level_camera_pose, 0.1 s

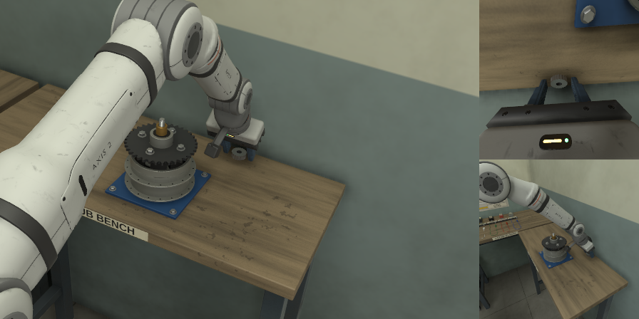R 79 742 1055, 17 88 44, -93 0 37, 48. Camera 1581, 6 59 81, 99 -11 0
R520685514517588544407500537048

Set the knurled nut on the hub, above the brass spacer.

R520686514517588544407500537042
